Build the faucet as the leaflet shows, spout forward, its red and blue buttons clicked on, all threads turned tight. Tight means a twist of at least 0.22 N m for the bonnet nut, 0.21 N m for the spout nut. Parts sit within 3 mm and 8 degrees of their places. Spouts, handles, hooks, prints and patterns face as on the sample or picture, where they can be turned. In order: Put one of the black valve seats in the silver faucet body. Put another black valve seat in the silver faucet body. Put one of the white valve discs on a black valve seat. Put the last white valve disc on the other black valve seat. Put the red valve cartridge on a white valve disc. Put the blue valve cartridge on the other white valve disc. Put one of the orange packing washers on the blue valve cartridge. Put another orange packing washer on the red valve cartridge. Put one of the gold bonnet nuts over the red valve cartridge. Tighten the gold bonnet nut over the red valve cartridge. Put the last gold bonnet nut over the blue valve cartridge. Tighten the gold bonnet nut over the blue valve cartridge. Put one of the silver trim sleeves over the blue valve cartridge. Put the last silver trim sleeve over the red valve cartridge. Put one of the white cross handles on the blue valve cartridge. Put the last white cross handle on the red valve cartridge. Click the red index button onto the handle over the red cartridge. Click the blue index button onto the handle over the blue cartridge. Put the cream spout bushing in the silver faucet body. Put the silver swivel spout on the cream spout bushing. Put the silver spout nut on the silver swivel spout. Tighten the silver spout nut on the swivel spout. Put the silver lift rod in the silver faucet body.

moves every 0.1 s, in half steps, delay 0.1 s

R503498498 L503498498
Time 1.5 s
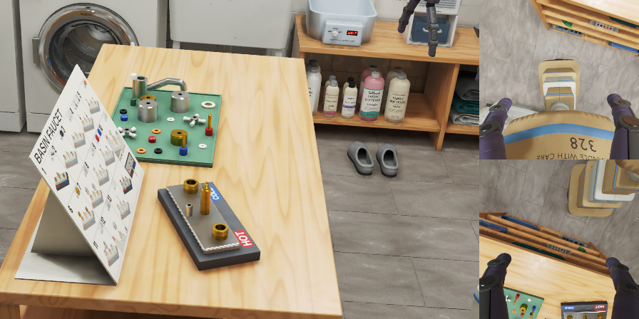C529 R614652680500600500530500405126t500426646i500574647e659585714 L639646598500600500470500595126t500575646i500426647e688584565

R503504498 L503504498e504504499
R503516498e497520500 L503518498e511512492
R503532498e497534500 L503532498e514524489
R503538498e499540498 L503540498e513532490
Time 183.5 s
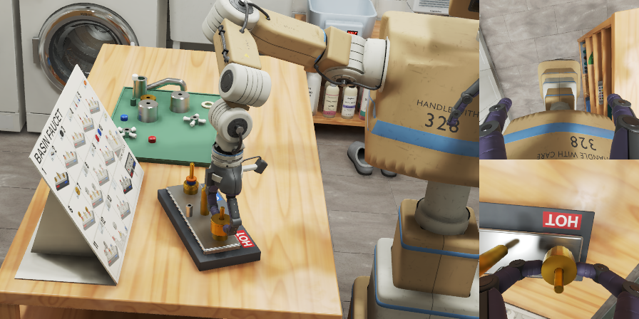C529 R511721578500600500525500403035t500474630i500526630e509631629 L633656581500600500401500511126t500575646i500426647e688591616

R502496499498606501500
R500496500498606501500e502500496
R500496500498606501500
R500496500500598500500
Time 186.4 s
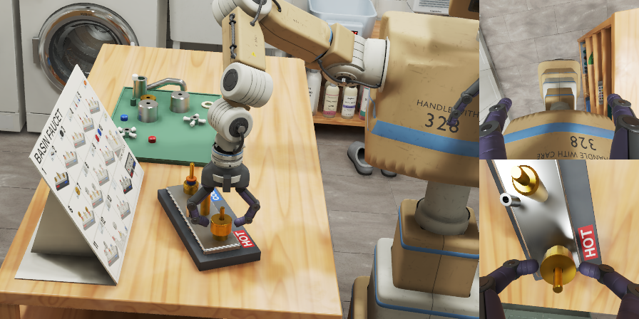C529 R511721578500600500596500528048t500467631i500532631e514622627 L633656581500600500401500511126t500575646i500426647e688591616

R501496502500392500500
R502496503500392500500
R502496503498390501500
R501496502498392501500
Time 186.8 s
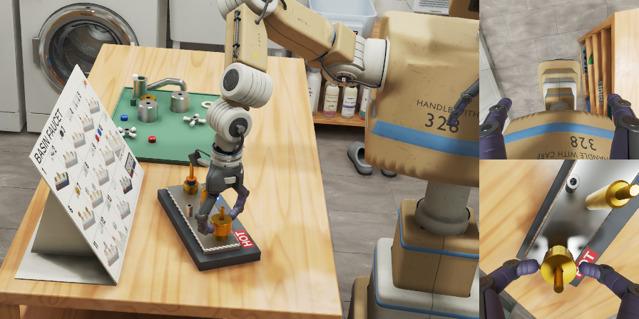C529 R511721578500600500545500589048t500467631i500532631e517618626 L633656581500600500401500511126t500575646i500426647e688591616

R501496502500394500500e505498494
R501496502500392500500e499504496
R500498503500394500500e496506498
R501498502498392501500e499504496
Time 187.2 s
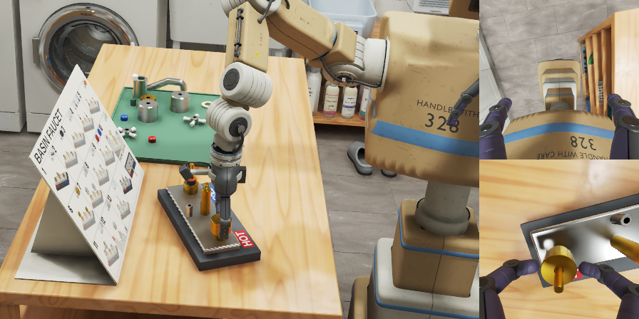C529 R510721578500600500459500591048t500467631i500532631e518618625 L632656581500600500401500511126t500575646i500426647e688591616

R503496500498394501500e500502497
R503496500500392500500e502502496
R501496502500394500500e499504496
R501496502500392500500
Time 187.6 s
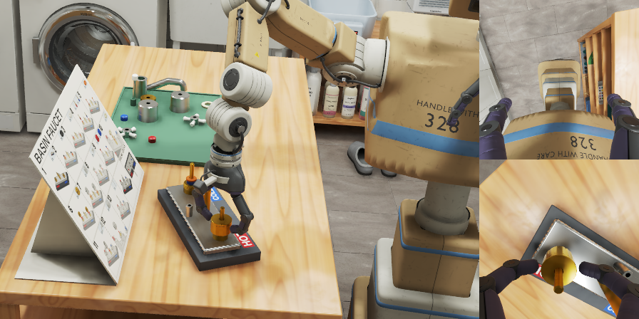C529 R510721578500600500406500535048t500467631i500532631e518618625 L633656581500600500401500511126t500575646i500426647e688591616

R501496502498390501500
R502498503500398503500
R504496502500438500500
R503496500500478500500
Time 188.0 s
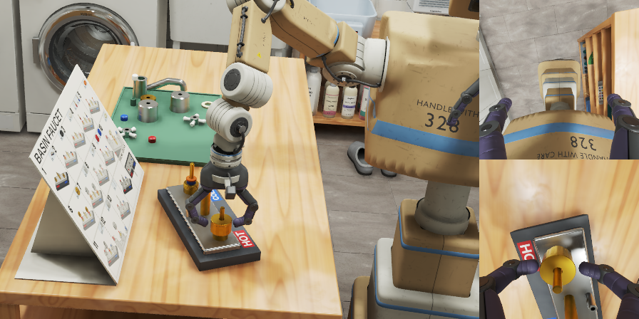C529 R511721578500600500402500478048t500467631i500532631e521615623 L633656581500600500401500511126t500575646i500426647e688591616

hold
R502496503500500500500
R502496503
hold
Rt500505499i500495500
R503496500500502500500
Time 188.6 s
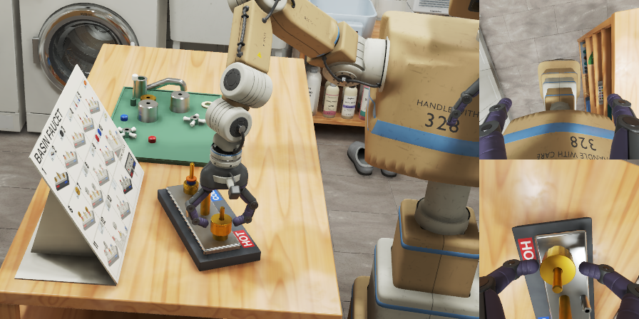C529 R510721578500600500403500477047t500468631i500531631e521615623 L633656581500600500401500511126t500575646i500426647e688591616

R503496500500504500500i500495500
R502496503500508500500i500495500
R502498503500510500500i500495500
R501498502500516500500i500499500
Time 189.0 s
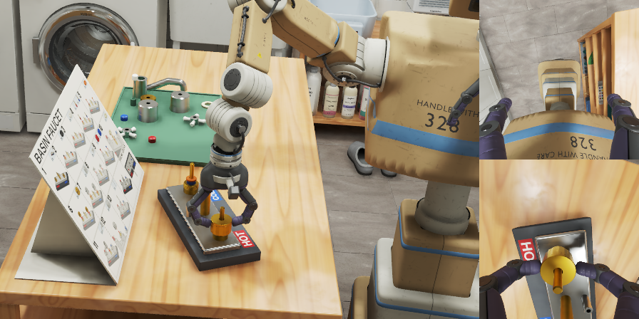C529 R511721578500600500402500481039t500471630i500526631e520615623 L633656581500600500401500511126t500575646i500426647e688591616

R501496502500530500500t500504499i500495498
R502496503500560500500t500508498i500491496
R502496503498590501500t500510496i500487494
R502496503500604500500e480522507
